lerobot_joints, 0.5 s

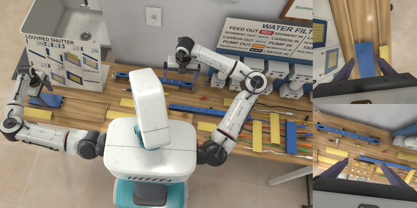R joints 115 30 -93 98 -67 97 -111, 427 -109 1032, 0 0 -100, 0 -100 0, 128. L joints -43 96 32 80 96 -80 -103, 381 606 840, 0 0 -100, -100 10 0, 83. Torso joints 307. Base. Camera -210 -33 2106, 42 2 -91, 7 -100 0
{"right_j1.pos": 115.3, "right_j2.pos": 30.1, "right_j3.pos": -93.0, "right_j4.pos": 98.0, "right_j5.pos": -66.9, "right_j6.pos": 96.5, "right_j7.pos": -111.3, "right_grip.pos": 100, "left_j1.pos": -42.7, "left_j2.pos": 95.6, "left_j3.pos": 31.7, "left_j4.pos": 79.7, "left_j5.pos": 96.2, "left_j6.pos": -79.7, "left_j7.pos": -103.2, "left_grip.pos": 65, "t1.pos": 306.9, "forward.pos": 0.0, "left.pos": 0.0, "turn_left.pos": 0.0}

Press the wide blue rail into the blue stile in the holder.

{"right_j1.pos": 115.3, "right_j2.pos": 30.1, "right_j3.pos": -93.0, "right_j4.pos": 98.0, "right_j5.pos": -66.9, "right_j6.pos": 96.5, "right_j7.pos": -111.2, "right_grip.pos": 100, "left_j1.pos": -46.8, "left_j2.pos": 96.8, "left_j3.pos": 29.2, "left_j4.pos": 79.7, "left_j5.pos": 97.7, "left_j6.pos": -73.2, "left_j7.pos": -102.8, "left_grip.pos": 65, "t1.pos": 306.9, "forward.pos": 0.0, "left.pos": 0.0, "turn_left.pos": 0.0}
